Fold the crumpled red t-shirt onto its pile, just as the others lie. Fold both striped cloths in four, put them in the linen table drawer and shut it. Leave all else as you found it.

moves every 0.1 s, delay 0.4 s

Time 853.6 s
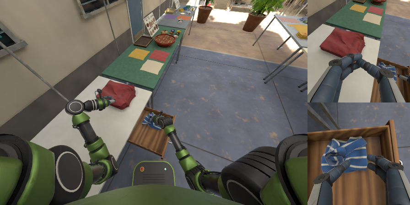C556 R512719350516590540593499464040t500471646i512528647m488528647e555660243 L424645357508564576599500489000t500501639i512500644m488500644e437659255 E500555

R487499497500501501500 Lt500507503i500495502m500495502 B502490501
R489500497 B501491501
R490500497 Lt500506502i500497501m500497501 B501492501
R492499497 B501493501
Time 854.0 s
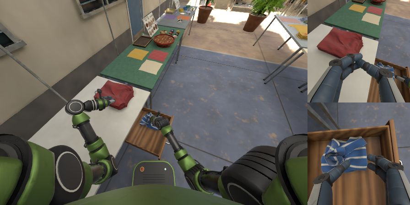C556 R506719349516590540593500464040t500471646i512528647m488528647e554660244 L424645357508564576599500489000t500501640i512500645m488500645e437659255 E500555

R494499498500500500500 Lt500490496i500509496m500509496 B501495501
R495499498 Lt500478488i500518490m500518490 B501497501
Lt500474483i500522486m500522486
Lt500483489i500515491m500515491
